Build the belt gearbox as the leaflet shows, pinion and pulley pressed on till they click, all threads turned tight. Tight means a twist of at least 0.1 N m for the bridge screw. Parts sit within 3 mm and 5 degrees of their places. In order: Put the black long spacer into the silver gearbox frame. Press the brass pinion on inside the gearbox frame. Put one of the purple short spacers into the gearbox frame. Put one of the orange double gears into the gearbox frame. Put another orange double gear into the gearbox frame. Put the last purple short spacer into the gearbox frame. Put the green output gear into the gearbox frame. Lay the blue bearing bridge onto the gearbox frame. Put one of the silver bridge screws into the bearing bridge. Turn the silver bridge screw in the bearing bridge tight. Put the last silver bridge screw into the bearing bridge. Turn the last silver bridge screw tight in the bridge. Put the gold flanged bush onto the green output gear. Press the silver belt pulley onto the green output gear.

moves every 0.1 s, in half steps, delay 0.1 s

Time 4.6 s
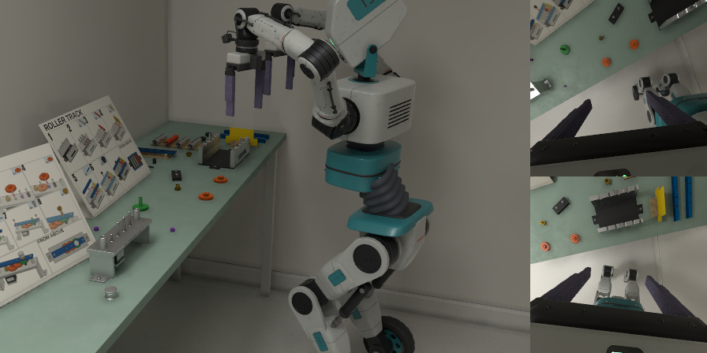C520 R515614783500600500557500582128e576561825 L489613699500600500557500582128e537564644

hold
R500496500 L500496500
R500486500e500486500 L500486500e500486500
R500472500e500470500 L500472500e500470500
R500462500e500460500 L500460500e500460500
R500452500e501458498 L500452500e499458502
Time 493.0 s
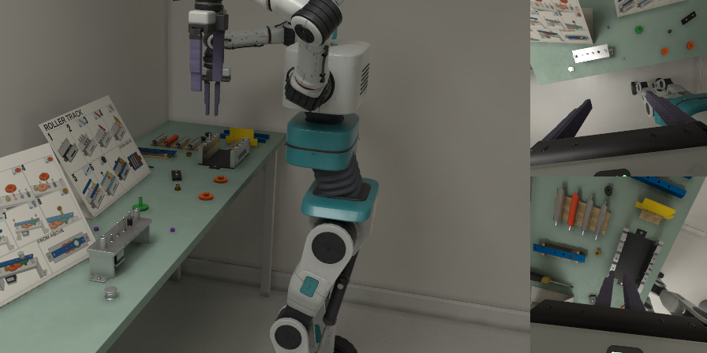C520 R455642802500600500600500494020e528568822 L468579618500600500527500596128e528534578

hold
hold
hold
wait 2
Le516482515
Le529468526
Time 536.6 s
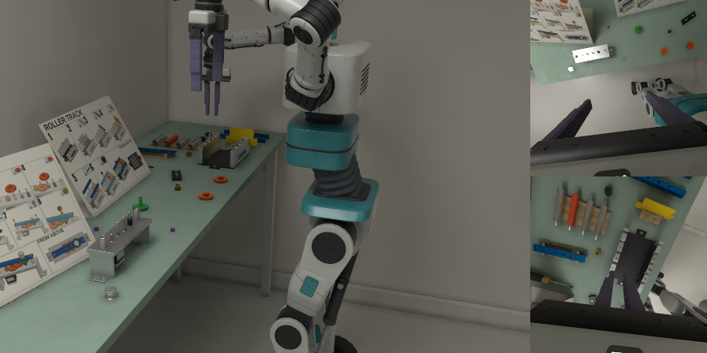C520 R455642802500600500600500494020e528568822 L469579618500600500527500596128e528534577

Le525470525
Le525472525
hold
hold
hold
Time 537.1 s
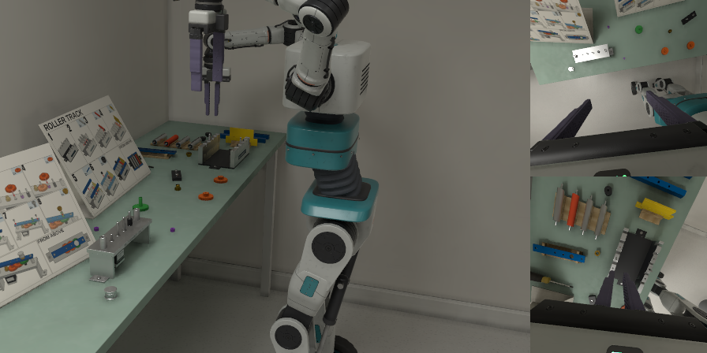C520 R455642802500600500600500494020e527568822 L469578618500600500527500596128e532529581

hold
hold
Le494508493
hold
hold
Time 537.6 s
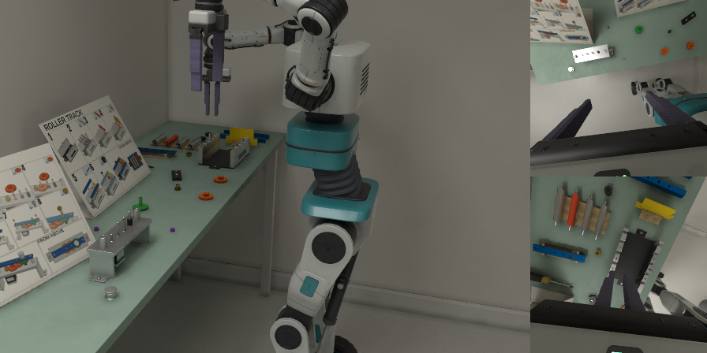C520 R455643802500600500600500494020e527568822 L468579618500600500527500596128e531530581

hold
hold
hold
Le494506493
hold
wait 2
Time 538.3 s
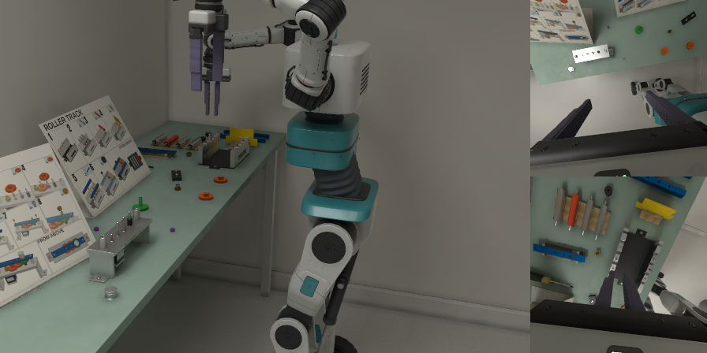C520 R455642802500600500600500494020e527568822 L469579618500600500527500596128e530531580

hold
Le495506496
hold
Le494508493
hold
hold
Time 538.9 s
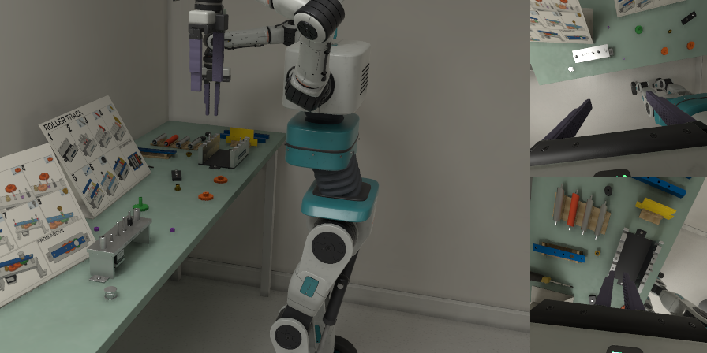C520 R455642802500600500600500494020e527568822 L468579618500600500527500596128e529532579

hold
hold
Le495506496
hold
hold
hold
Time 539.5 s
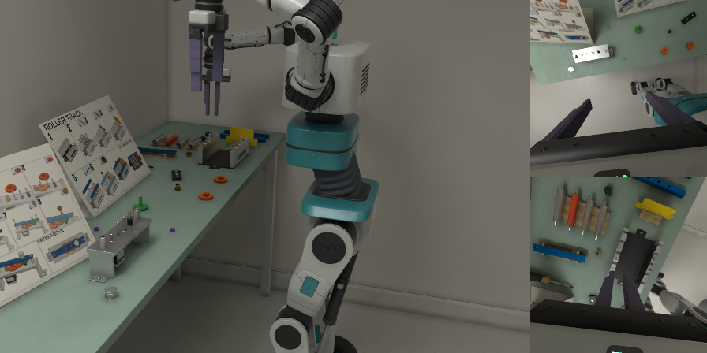C520 R455642802500600500600500494020e528568822 L469579617500600500527500596128e529533578

hold
hold
Le493506495
hold
hold
hold
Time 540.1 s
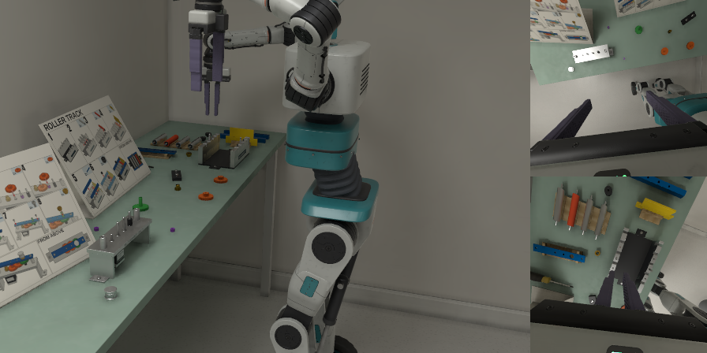C520 R455642802500600500600500494020e528568822 L468579618500600500527500596128e528534577

hold
Le505494504
Le517480517
Le525470525
Le520478521
hold
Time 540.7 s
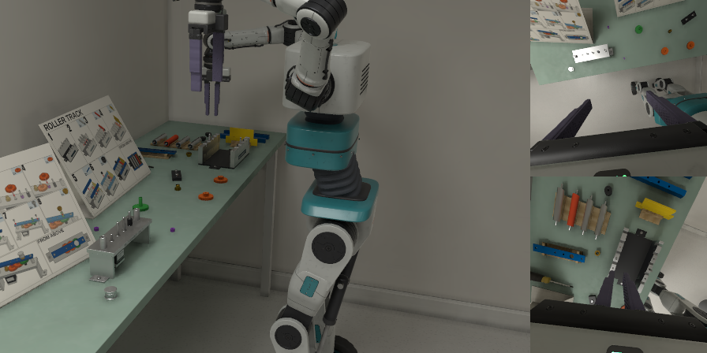C520 R455642802500600500600500494020e527568822 L468578618500600500527500596128e531530580

hold
hold
hold
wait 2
Le494506493
hold
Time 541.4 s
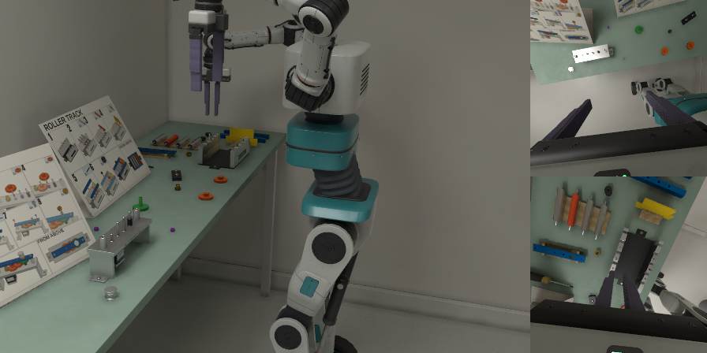C520 R455642802500600500600500494020e528568822 L468579618500600500527500596128e532529582

hold
hold
hold
Le494506493
hold
hold
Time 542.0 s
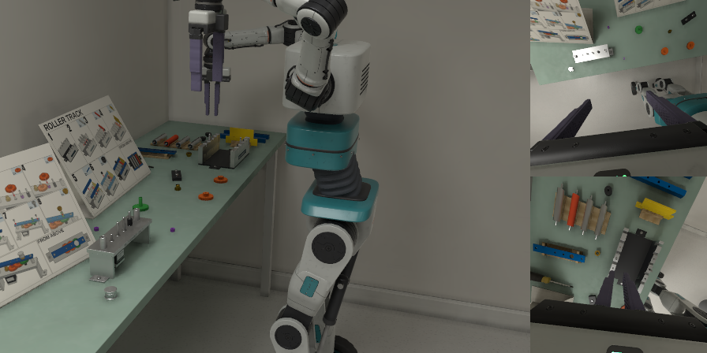C520 R455642802500600500600500494020e527568822 L469578618500600500527500596128e531531580

hold
hold
Le493508495
hold
Le494508493
hold
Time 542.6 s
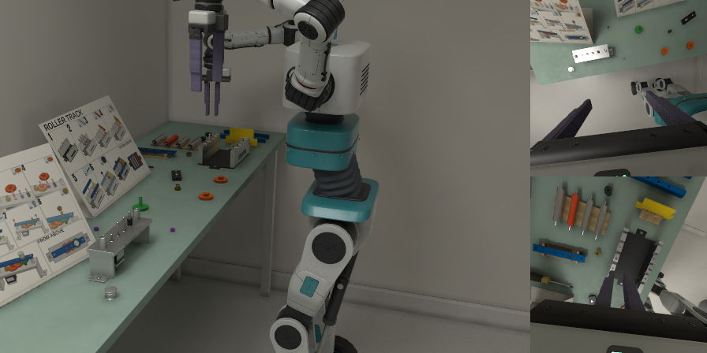C520 R455643802500600500600500494020e528568822 L468579617500600500527500596128e530532579

hold
hold
hold
Le495504496
hold
hold
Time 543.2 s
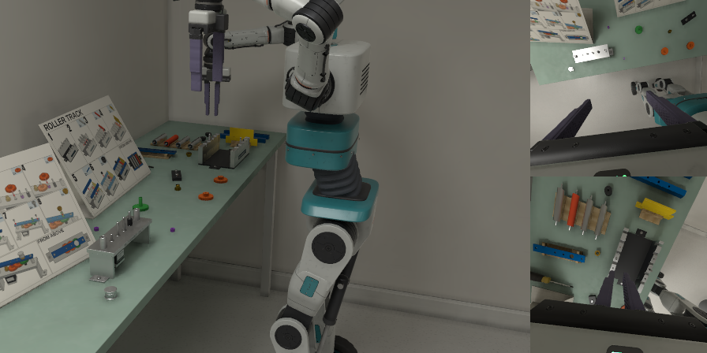C520 R455642802500600500600500494020e527568822 L469579618500600500527500596128e529533578

hold
hold
hold
Le493508495
hold
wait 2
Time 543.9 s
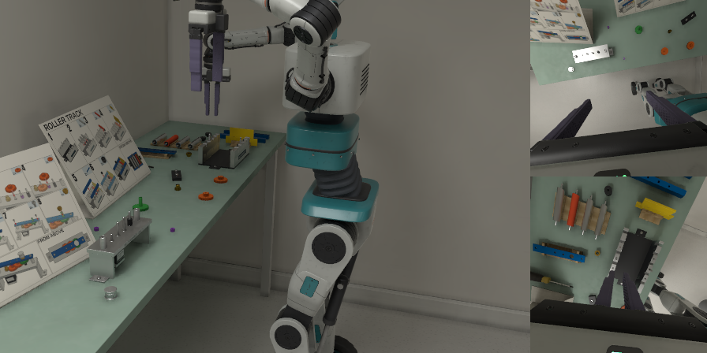C520 R455642802500600500600500494020e528568822 L468579618500600500527500596128e528534577

hold
hold
Le510488508
Le522474521
Le525472525
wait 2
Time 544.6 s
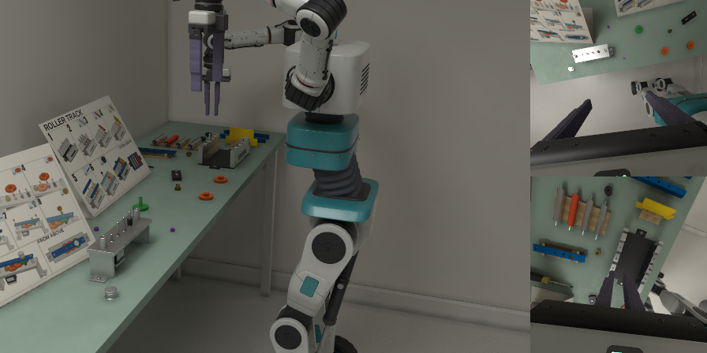C520 R455642802500600500600500494020e527568822 L469579618500600500527500596128e531530581

hold
hold
hold
Le496506494
hold
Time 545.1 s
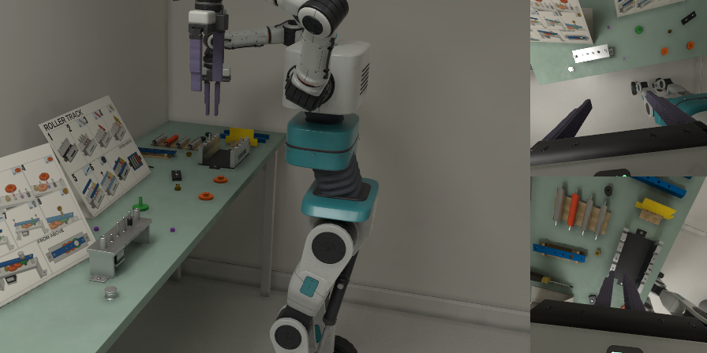C520 R455642802500600500600500494020e527568822 L469578618500600500527500596128e532530581

hold
hold
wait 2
Le492508493
hold
hold
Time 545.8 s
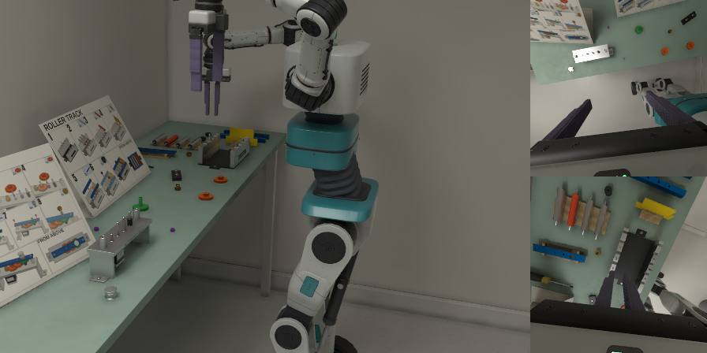C520 R455642802500600500600500494020e527568822 L469578618500600500527500596128e530531580

hold
hold
hold
Le492508493
hold
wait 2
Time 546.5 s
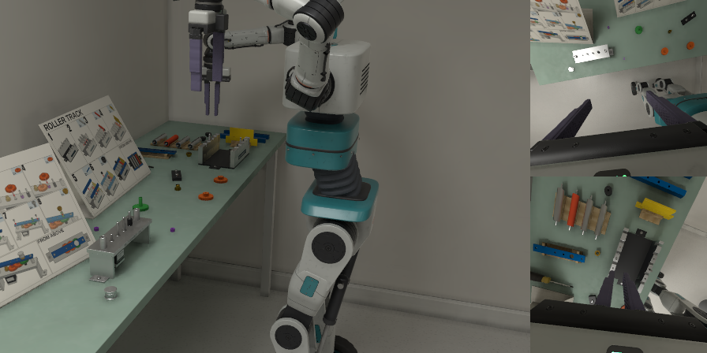C520 R455642802500600500600500494020e527568822 L468579618500600500527500596128e529532579

hold
hold
Le493508495
hold
hold
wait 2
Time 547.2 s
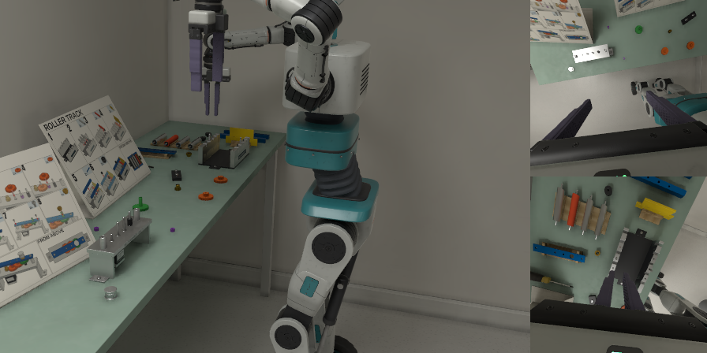C520 R455642802500600500600500494020e528568822 L469579618500600500527500596128e528533578

hold
Le495506496
hold
hold
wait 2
Le514482514
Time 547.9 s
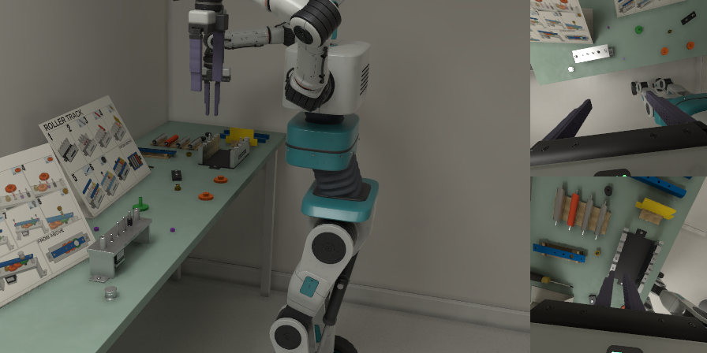C520 R455642802500600500600500494020e528568822 L468579618500600500527500596128e528534577

Le527468525
Le524474522
hold
hold
hold
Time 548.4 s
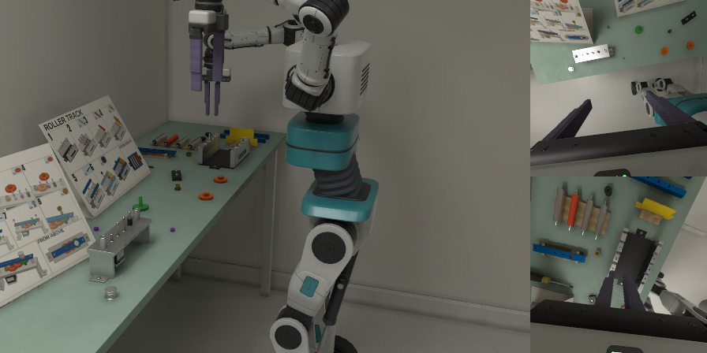C520 R455642802500600500600500494020e528568822 L469578618500600500527500596128e532529581

hold
Le494506493
hold
hold
hold
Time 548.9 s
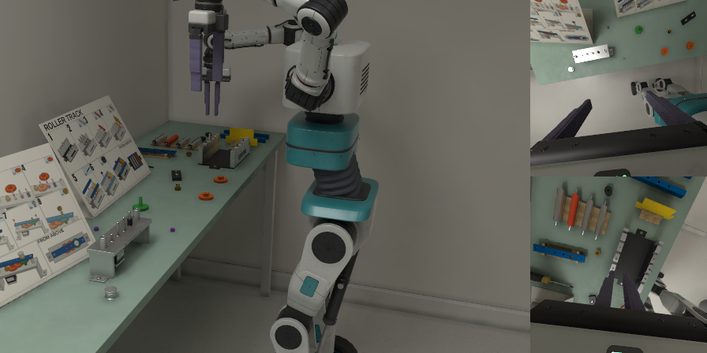C520 R455642802500600500600500494020e527568822 L468579618500600500527500596128e531530581

hold
hold
Le494508493
hold
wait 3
Le494506493
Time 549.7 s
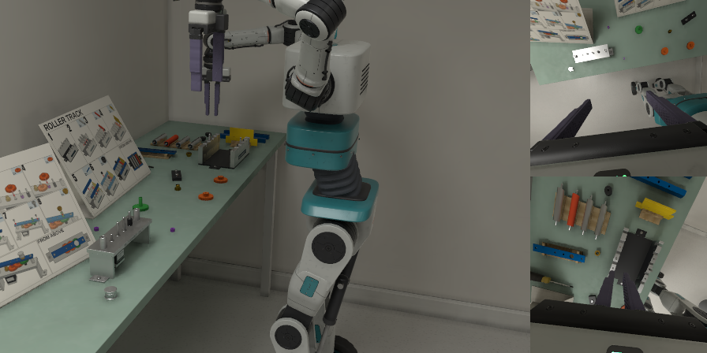C520 R455642802500600500600500494020e527568822 L469579618500600500527500596128e530531580

hold
Le493508495
hold
hold
hold
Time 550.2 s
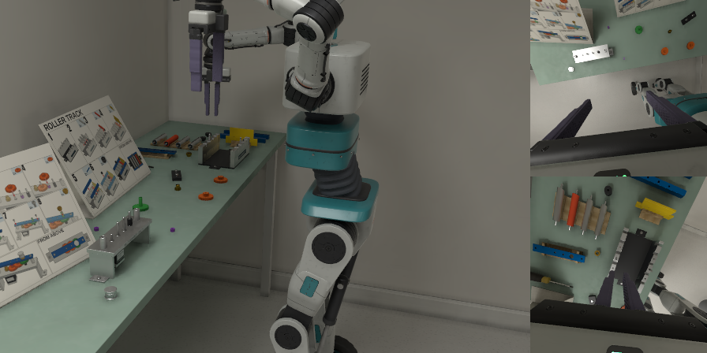C520 R455643802500600500600500494020e528568822 L468579618500600500527500596128e529533579

hold
hold
hold
Le494506493
hold
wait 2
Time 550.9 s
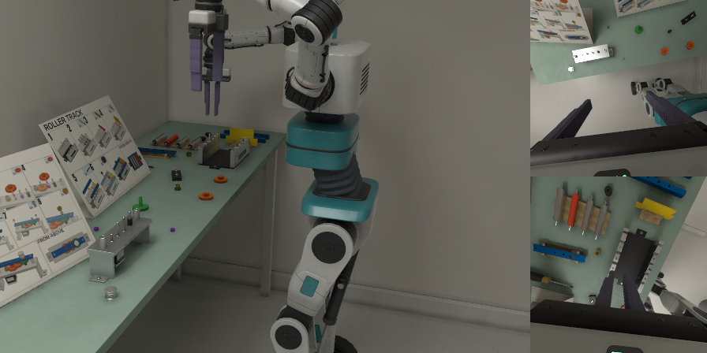C520 R455642802500600500600500494020e527568822 L469579617500600500527500596128e528533578

hold
hold
hold
Le493508495
hold
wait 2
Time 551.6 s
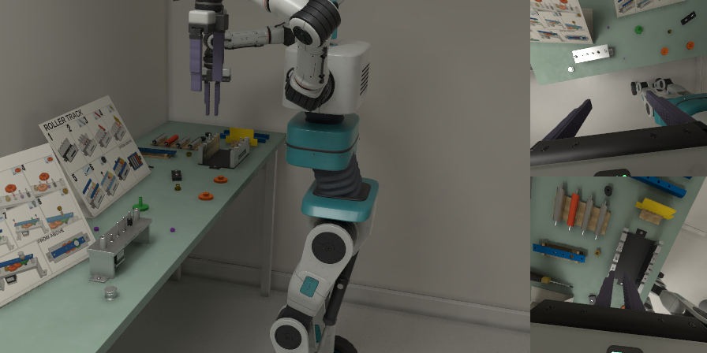C520 R455643802500600500600500494020e528568822 L468579618500600500527500596128e528534577

hold
Le505494504
Le516482515
Le525472525
Le524474522
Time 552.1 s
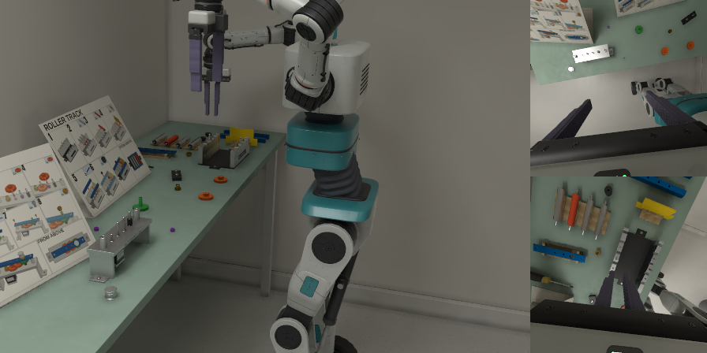C520 R455642802500600500600500494020e527568822 L468579617500600500527500596128e529533579

hold
hold
hold
hold
hold
hold
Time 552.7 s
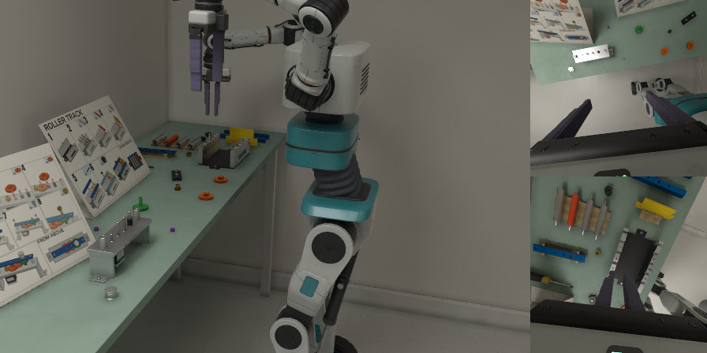C520 R455642802500600500600500494020e527568822 L469579618500600500527500596128e532529581

Le495506496
hold
hold
hold
hold
Le494506493
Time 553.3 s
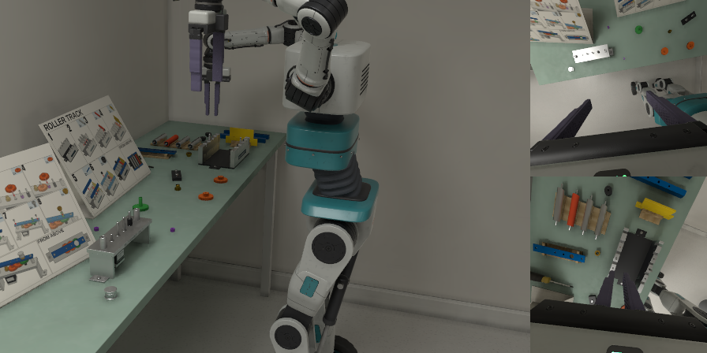C520 R455642802500600500600500494020e528568822 L468579618500600500527500596128e531530581

hold
Le494508493
hold
hold
hold
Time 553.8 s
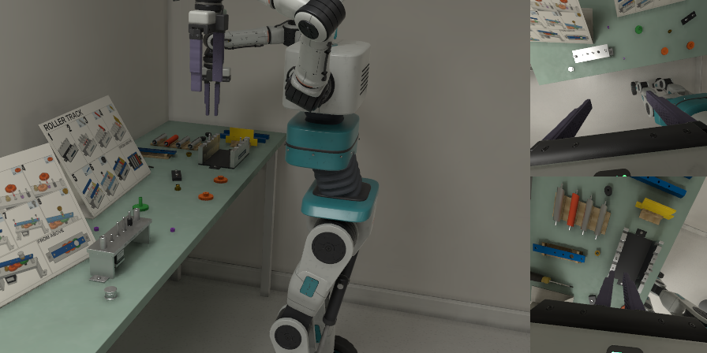C520 R455642802500600500600500494020e528568822 L469579618500600500527500596128e530532579

hold
Le493506495
hold
hold
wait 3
Le494508493
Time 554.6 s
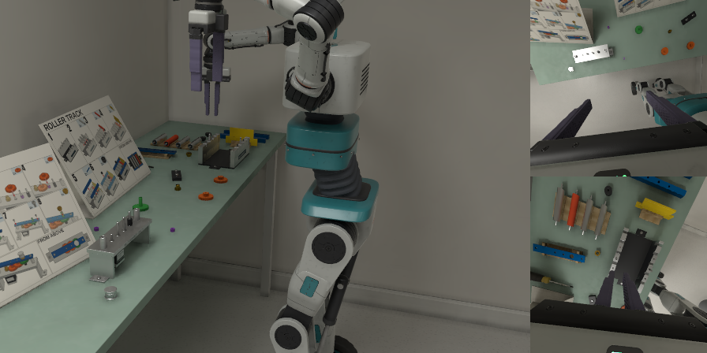C520 R455642802500600500600500494020e528568822 L468579618500600500527500596128e529532579

hold
hold
hold
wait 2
Le493506495
hold
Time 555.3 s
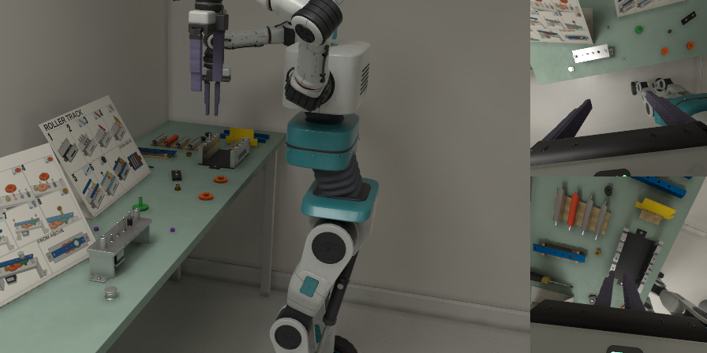C520 R455642802500600500600500494020e528568822 L469579618500600500527500596128e529533578

hold
hold
hold
Le506492507
Le519478518
Le525470525
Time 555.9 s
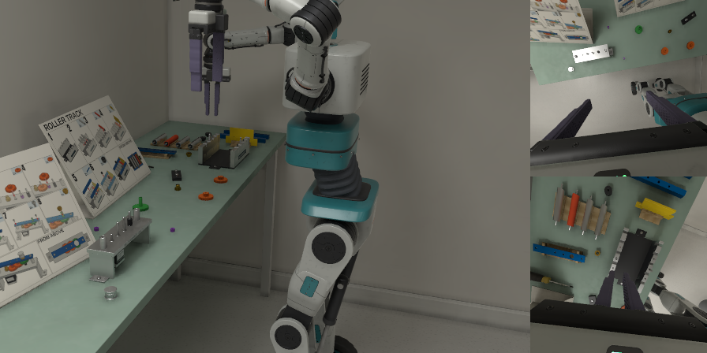C520 R455642802500600500600500494020e528568822 L468579617500600500527500596128e528534578

Le519478518
hold
hold
hold
hold
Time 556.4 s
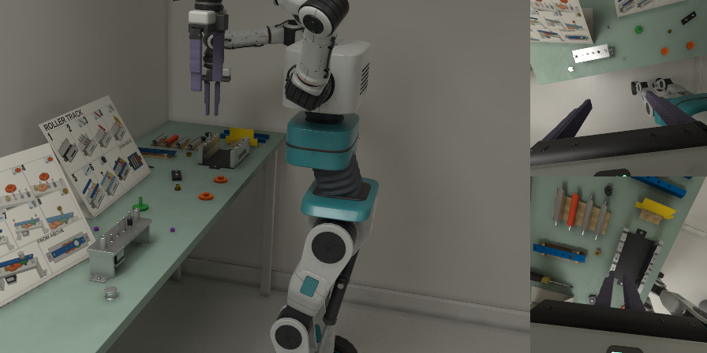C520 R455642802500600500600500494020e527568822 L468579617500600500527500596128e532529581

Le494508493
hold
hold
hold
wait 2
Le494508493
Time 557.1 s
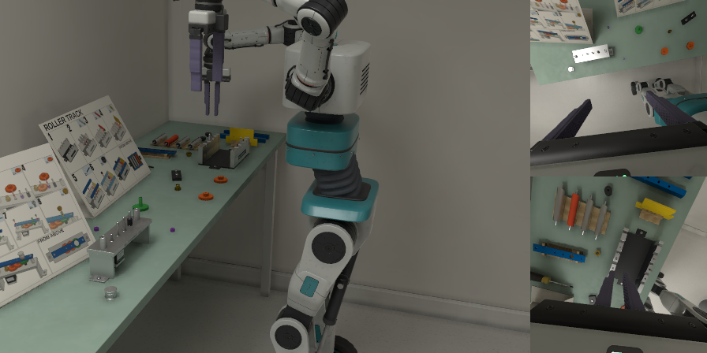C520 R455642802500600500600500494020e527568822 L469579618500600500527500596128e531530581

hold
hold
hold
hold
Le493506495
hold
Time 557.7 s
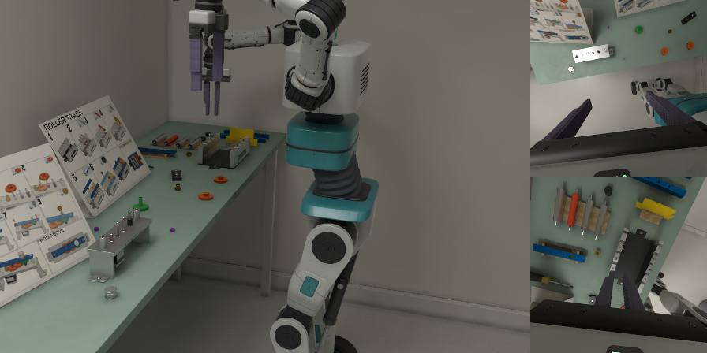C520 R455642802500600500600500494020e528568822 L469579618500600500527500596128e530531580

hold
Le495504496
hold
hold
hold
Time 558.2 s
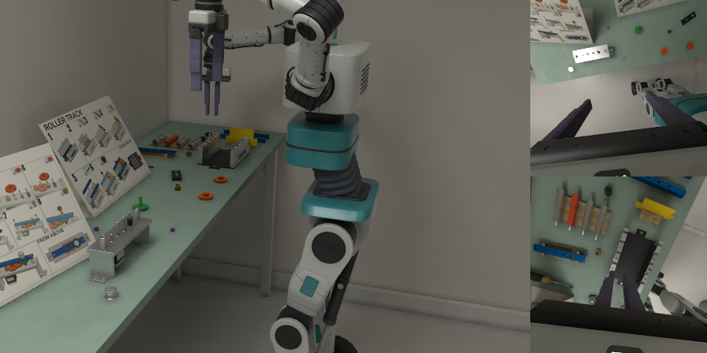C520 R455642802500600500600500494020e527568822 L468578618500600500527500596128e529533579

hold
Le495506496
hold
hold
hold
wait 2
